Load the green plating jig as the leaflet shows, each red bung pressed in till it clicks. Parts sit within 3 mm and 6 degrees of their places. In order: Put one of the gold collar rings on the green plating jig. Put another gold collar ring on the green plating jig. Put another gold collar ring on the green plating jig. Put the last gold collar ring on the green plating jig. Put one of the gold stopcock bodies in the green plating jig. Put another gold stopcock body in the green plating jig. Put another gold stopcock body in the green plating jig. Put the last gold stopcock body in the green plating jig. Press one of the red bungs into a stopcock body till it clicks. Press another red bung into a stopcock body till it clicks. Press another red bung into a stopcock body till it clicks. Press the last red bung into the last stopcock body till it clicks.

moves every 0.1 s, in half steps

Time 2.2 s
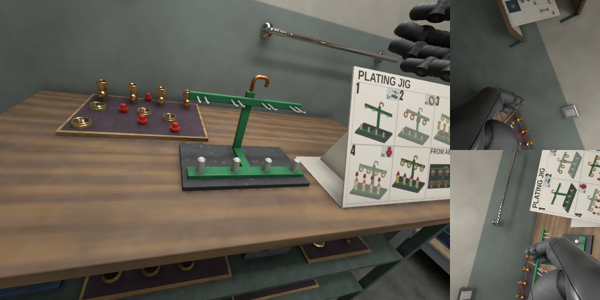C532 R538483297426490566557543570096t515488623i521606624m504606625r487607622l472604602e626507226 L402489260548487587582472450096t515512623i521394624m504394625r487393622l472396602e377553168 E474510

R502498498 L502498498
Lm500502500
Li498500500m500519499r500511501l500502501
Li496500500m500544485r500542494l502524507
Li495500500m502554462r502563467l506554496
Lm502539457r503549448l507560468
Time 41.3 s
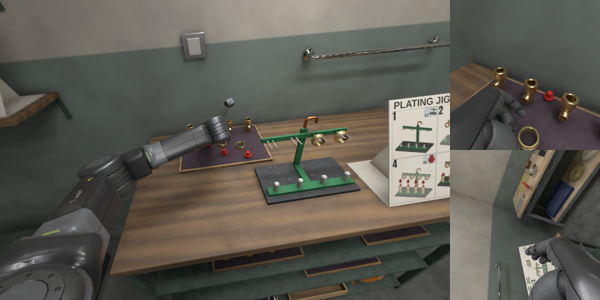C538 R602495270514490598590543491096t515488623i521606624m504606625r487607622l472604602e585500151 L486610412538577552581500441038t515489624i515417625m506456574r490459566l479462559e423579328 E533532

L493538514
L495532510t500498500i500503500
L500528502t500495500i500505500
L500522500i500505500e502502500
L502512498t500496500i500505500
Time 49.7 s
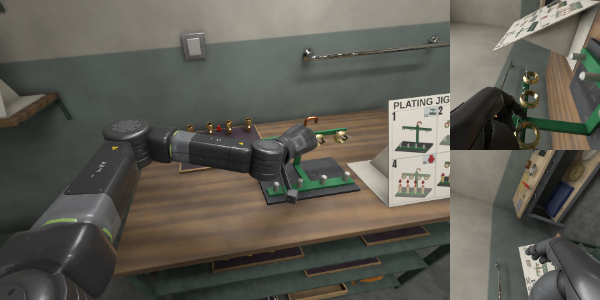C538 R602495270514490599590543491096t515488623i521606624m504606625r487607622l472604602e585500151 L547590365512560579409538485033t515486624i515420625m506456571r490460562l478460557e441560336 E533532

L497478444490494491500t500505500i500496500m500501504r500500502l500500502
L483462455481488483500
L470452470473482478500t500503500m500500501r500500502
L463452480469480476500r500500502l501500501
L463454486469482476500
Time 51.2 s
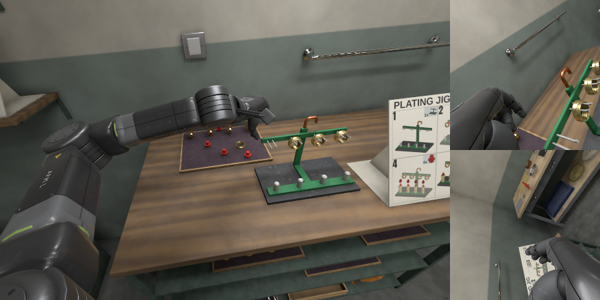C538 R602495270514490598590543491096t515488623i521606624m504606625r487607622l472604602e585500151 L519575374531590531455542421038t515490624i515418625m506456574r490460566l479461559e417558330 E533532

L449528577471482474500
L454538571471482474500
L456544572471480474500
L462554568471482476500
L466560564471482476500
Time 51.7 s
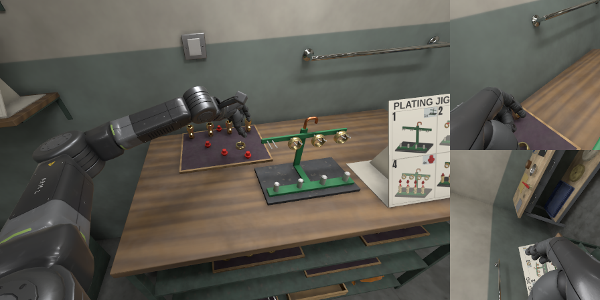C538 R602495270514490599590543491096t515488623i521606624m504606625r487607622l472604602e585500151 L509586391545588513476527407038t515490624i515418625m506456574r490460566l479461559e412562327 E533532

L471566558471482476500
L473570556471480474500
L475574557471480476500e512520505
L477572555473482476500e516518507
L481564543479486483500
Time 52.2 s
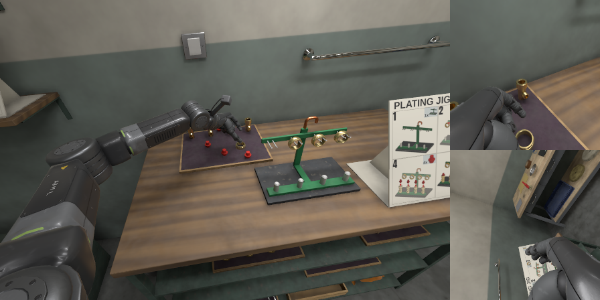C538 R602495270514490599590543491096t515488623i521606624m504606625r487607622l472604602e585500151 L504603405561579500494505400038t515490624i515418625m506456574r490460566l479461559e414567327 E533532

L486554529487490487500
L495528514494494494500
hold
hold
L500498498
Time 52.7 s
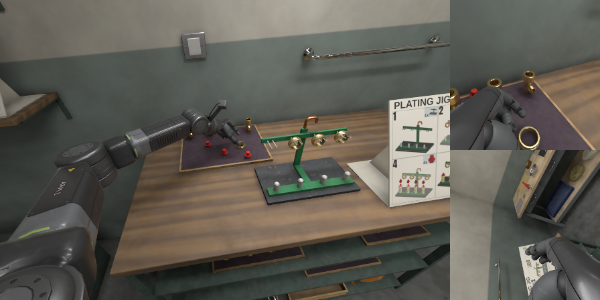C538 R602495270514490598590543491096t515488623i521606624m504606625r487607622l472604602e585500151 L503609408564577499498500400038t515490624i515418625m506456574r490460566l479461559e416569328 E533532

hold
L502506500
L508520506
L511532511
L509534511
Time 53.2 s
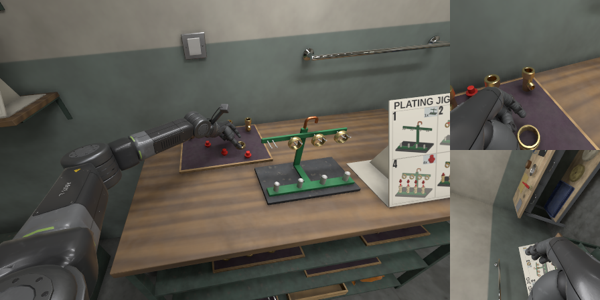C538 R602495270514490599590543491096t515488623i521606624m504606625r487607622l472604602e585500151 L504613409564577499498500400038t515490624i515418625m506456574r490460566l479461559e418571328 E533532

L506528506t500496500i500505500
L502524500t500495500
L500518498i500505500
L500510500500500500500t500496500i500505500
L500502500t500496500i500505500
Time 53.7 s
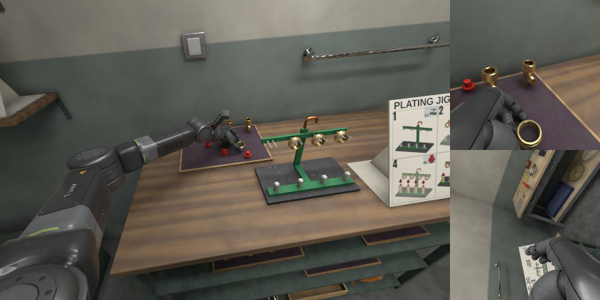C538 R602495270514490599590543491096t515488623i521606624m504606625r487607622l472604602e585500151 L505618410564577499498500400029t515484624i515425625m506456574r490460566l479461559e419573329 E533532

Lt500496500i500505500
Lt500496500i500505500
Lt500496500i500505500
Lt499500500i501501500
Lt500495499i501505499m500500499
Lt500490498i501510498m500500497r500500497l500500498
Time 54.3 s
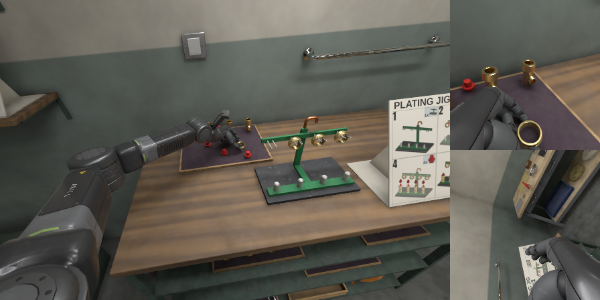C538 R602495270514490599590543491096t515488623i521606624m504606625r487607622l472604602e585500151 L504618410564577499498500400025t515482625i515428626m506456574r490460566l479461559e419573329 E533532

Lt501486498i501513497
Lm500500497r500500497l501500497
Lt501487498i502514497m500500497r500500497
Lm500500497l501499498
Lm500500497r500500497l500500498
L502498498
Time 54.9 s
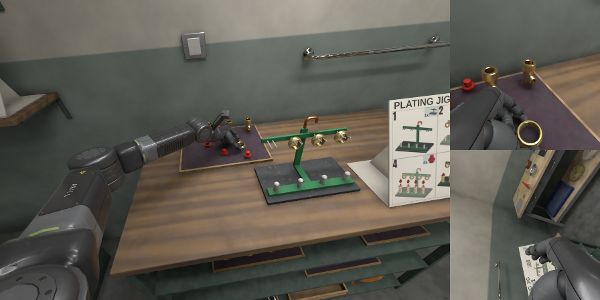C538 R602495270514490599590543491096t515488623i521606624m504606625r487607622l472604602e585500151 L504618410564577499498500400022t515480624i515429625m507456568r490460561l479460555e419573329 E533532

Lm500500497r500499497l500500498
hold
L502498500m500500497r500499498l500499498
hold
L502496500
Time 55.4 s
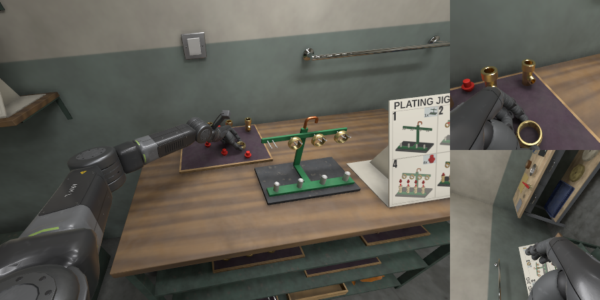C538 R602495270514490599590543491096t515488623i521606624m504606625r487607622l472604602e585500151 L505618410564577499498500400022t515480624i515429625m507456564r490459557l478459552e420573329 E533532

L500478496m500499499r500499499l500499499
L500456492502502502500
L500444474510506509500t501490498i501510498m500499499r500499499l500499499
L501448452519512515500t501492499i500508499
L500452434525516520500t501491498i501509498
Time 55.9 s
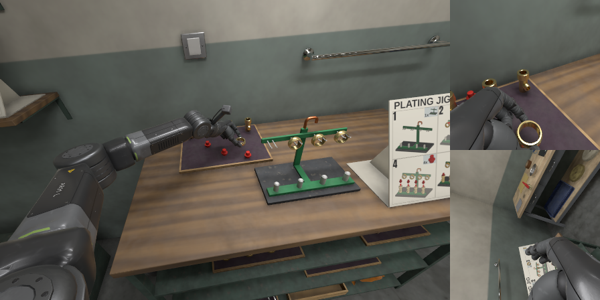C538 R602495270514490599590543491096t515488623i521606624m504606625r487607622l472604602e585500151 L504609403559581502492508401023t515480624i515429626m507455563r490458556l478458551e415570327 E533532

L500454428527518522500t501489498i501511498
L502458426527518524500t501488498i502513497
L502460426527518524500t502486498i502513497
L502460424529518524500e465478478
L502462426527518524500e469478480
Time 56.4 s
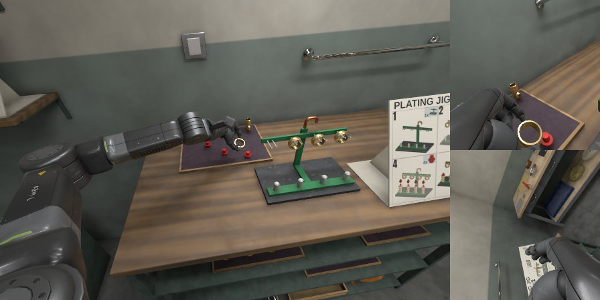C538 R602495270514490599590543491096t515488623i521606624m504606625r487607622l472604602e585500151 L503599386544588516474529408023t516480625i515429625m507455563r490458556l478458551e405565322 E533532

L504464428527518524500r500499500
L506466430527518524500
L510468434527518524500
L514472439527520524500
L515474443527520524500
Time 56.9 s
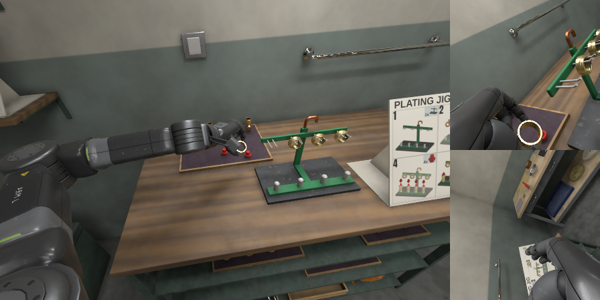C538 R602494270514490598590543491096t515488623i521606624m504606625r487607622l472604602e585500151 L504591370531590532454543423023t516480625i515429625m507455563r490457556l478458551e400562319 E533532

L517478445527518524500
L523480447529518524500
L525484451529518524500
L529488458527518524500
L530490462527518524500
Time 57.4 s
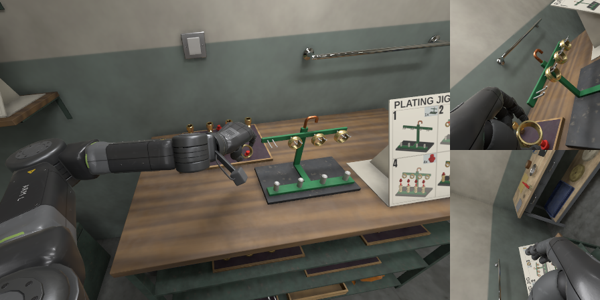C538 R602494270514490598590543491096t515488623i521606624m504606625r487607622l472604602e585500151 L508587359521585549436549441023t516480625i515429625m507455563r490457556l478458551e403562321 E533532

L534494464527518524500
L538496466527518524500e535498526
L540498470529518524500t500487497e541500526
L542498472529518524500
L540502472529518524500
